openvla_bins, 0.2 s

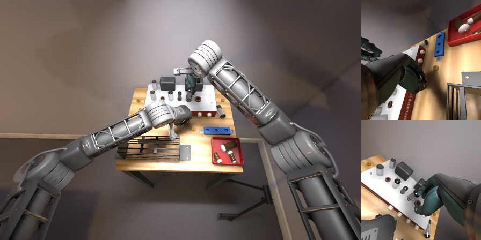R 50 -137 621, 3 60 80, -10 -80 60, 31, tips 15 24 124, 24 69 126, 6 70 126, -10 40 66. L 5 11 675, -10 36 93, -81 52 -29, 15, tips 15 -32 124, 24 -62 125, 6 -62 124, -10 -40 61. Head 1 59. Camera 650, 0 -51 -86

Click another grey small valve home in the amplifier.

100 132 107 110 121 104 82 128 128 128 128 128 128 128 128 128 128 128 128 125 118 117 164 112 145 1 127 133 131 128 125 129 129 125 130 128 128 127 128 128
